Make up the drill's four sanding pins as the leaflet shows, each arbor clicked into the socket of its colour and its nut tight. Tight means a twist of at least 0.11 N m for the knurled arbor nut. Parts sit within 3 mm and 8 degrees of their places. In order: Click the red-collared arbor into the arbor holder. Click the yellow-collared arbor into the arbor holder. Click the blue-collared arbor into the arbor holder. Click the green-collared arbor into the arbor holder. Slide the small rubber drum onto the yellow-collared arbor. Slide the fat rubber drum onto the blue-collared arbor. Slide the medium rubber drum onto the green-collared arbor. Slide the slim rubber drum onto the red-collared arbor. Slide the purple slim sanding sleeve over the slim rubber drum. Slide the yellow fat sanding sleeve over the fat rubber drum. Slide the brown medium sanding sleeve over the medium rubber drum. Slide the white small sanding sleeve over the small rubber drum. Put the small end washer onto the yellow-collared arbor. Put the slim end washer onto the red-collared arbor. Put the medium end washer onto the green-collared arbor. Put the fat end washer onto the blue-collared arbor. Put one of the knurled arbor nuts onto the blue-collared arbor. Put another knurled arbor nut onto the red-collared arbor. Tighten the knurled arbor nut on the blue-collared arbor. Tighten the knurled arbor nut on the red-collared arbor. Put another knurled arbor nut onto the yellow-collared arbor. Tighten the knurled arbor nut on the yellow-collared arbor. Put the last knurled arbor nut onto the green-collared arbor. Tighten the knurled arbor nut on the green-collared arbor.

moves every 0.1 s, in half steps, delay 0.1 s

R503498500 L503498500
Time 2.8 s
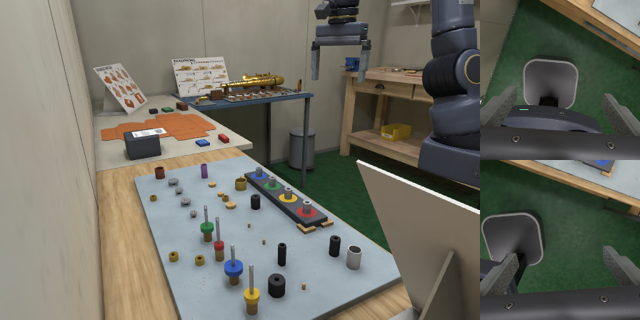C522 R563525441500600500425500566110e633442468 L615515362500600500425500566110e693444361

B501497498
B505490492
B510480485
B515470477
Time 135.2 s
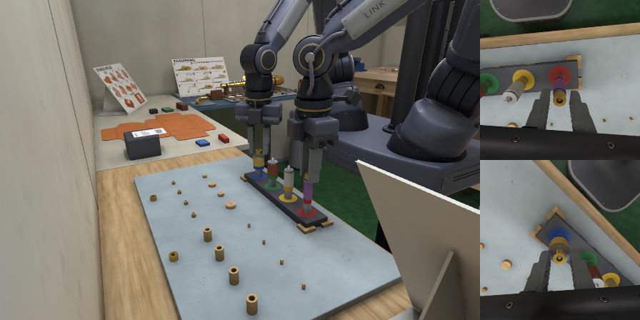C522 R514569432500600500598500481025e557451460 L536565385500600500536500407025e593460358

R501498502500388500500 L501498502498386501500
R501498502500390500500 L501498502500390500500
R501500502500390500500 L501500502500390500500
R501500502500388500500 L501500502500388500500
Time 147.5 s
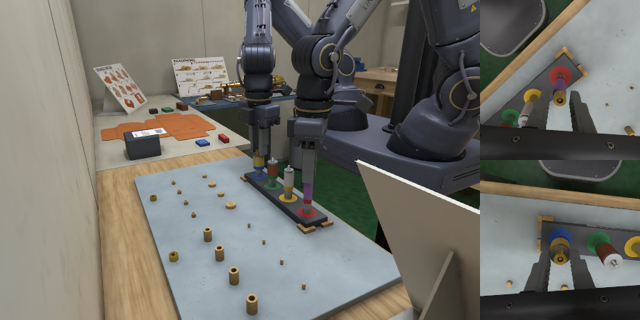C522 R514569432500600500560500420025e518463494 L536565385500600500464500407025e584447404

hold
R501500502498500501475 L501500502498502501475
hold
L503498500500500500500
R502498499 L503498500
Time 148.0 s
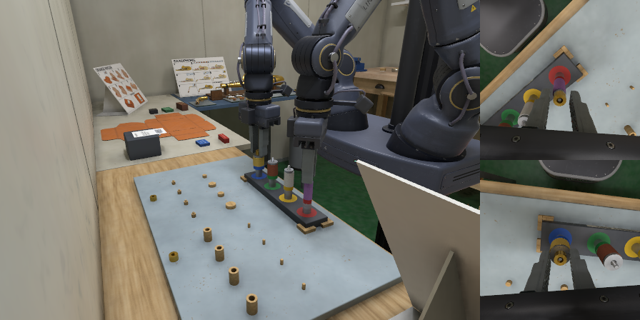C522 R514569432500600500560500420018e519463495 L536566385499600500464499407025e584447404

hold
hold
hold
hold
R500498500500524500500 L501500502500524500500
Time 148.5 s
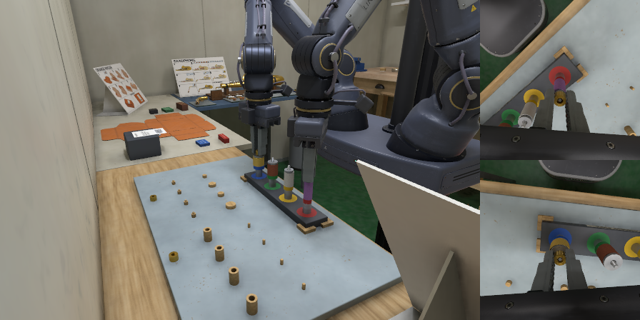C522 R514569432500600500560500420014e518463495 L536565385500600500464500407014e584447404

R500498500500566500500 L501498502500566500500
R500498500500594500500 L501498502500594500500
R500498500500606500500 L501498502500604500500
R500498500500606500500 L501498502500604500500
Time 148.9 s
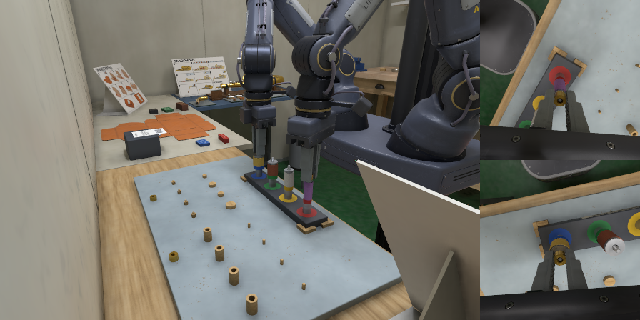C522 R514569432500600500523500403014e521461493 L536565385500600500429499429014e585447399

R500498500500608500500 L501498502500606500500
R500498500500604500500 L501498502500604500500
R501498502501606502500 L501498502500606500500
R501498502501604502500 L501500502500604500500
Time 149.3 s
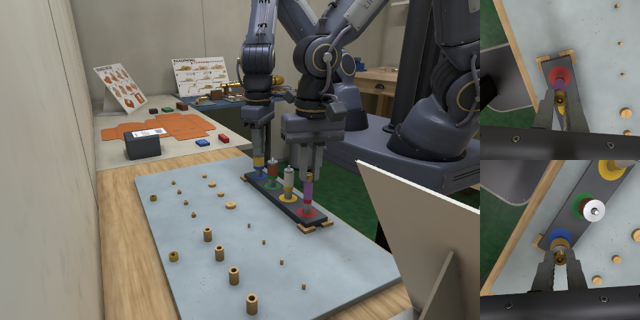C522 R514569432500600500447500415014e525458489 L536565385500600500400500500014e587447391

R501498502500606500500 L501500502500604500500
R501498502500606500500 L503500500500604500500
R501498502501604502500 L504500502500604500500
R501498502501604502500 L504500502500606500500
